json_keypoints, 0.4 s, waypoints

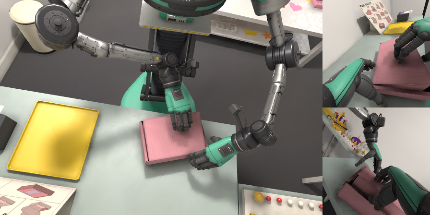R 410 54 855, 38 16 -91, 83 36 41, 48, tips 15 16 125, 21 78 126, 4 79 125, -12 77 122, -27 79 109. L 497 133 830, -25 -22 -94, -67 74 0, 96, tips 15 12 123, 21 -105 124, 4 -106 125, -13 -107 122, -28 -105 102. Base. Camera 680 -75 1524, -43 7 -90, -6 99 10
{"right": {"points": [364.3, 34.2, 964.6, 381.6, 41.2, 841.3, 438.0, 65.8, 869.1], "thumb": [15.1, 15.7, 124.7], "index": [20.9, 77.7, 125.5], "middle": [3.9, 78.6, 125.3], "ring": [-12.3, 77.5, 121.7], "little": [-27.5, 79.3, 109.2]}, "left": {"points": [526.3, 159.8, 942.8, 457.7, 175.9, 829.6, 535.7, 90.1, 829.6], "thumb": [14.8, 12.3, 123.0], "index": [21.3, -105.5, 123.7], "middle": [3.9, -106.4, 125.2], "ring": [-12.6, -107.1, 121.6], "little": [-28.1, -104.6, 102.1]}, "base": [0.0, 0.0, 0.000]}

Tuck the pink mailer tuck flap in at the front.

{"right": {"points": [366.0, 35.0, 964.2, 372.8, 37.5, 837.9, 441.1, 67.4, 867.7], "thumb": [14.1, 10.6, 124.3], "index": [20.9, 87.3, 125.5], "middle": [3.9, 85.7, 125.2], "ring": [-12.3, 84.5, 121.7], "little": [-27.5, 87.3, 109.2]}, "left": {"points": [525.1, 159.3, 942.7, 456.5, 175.7, 829.6, 533.8, 89.3, 829.6], "thumb": [14.9, 11.9, 122.5], "index": [22.3, -94.1, 127.0], "middle": [4.0, -105.9, 125.0], "ring": [-12.5, -107.1, 121.6], "little": [-28.0, -104.8, 102.2]}}
